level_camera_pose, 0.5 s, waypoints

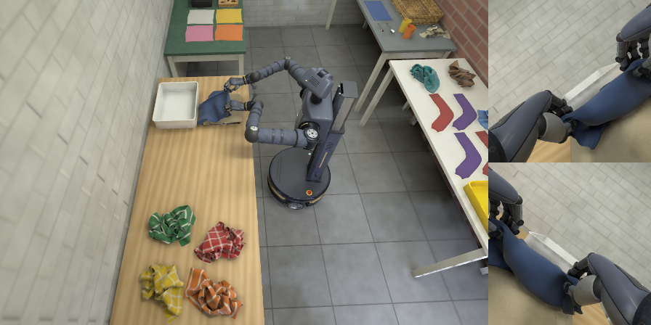R -127 1326 1429, -62 78 -14, -76 -63 -15, 0, tips 17 46 121, 20 61 125, 4 60 125, -12 56 122, -28 56 109. L -119 1327 1252, -62 78 9, 77 63 -9, 0, tips 17 -45 121, 22 -62 126, 3 -60 126, -12 -58 120, -28 -56 110. Base. Camera 1423, -1 85 53, 100 1 0
R468832607438578486424437485000t500500500i500500500m500500500r500500500l500500500 L470832563438578509577563491000t500500500i500500500m500500500r500500500l500500500 B500500500

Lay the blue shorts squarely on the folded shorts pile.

R479839608433574487428432485000t503523487i500480492m500491496r500500499 L480839563433574507574567492000t502475486i498522491m501510495r500501500
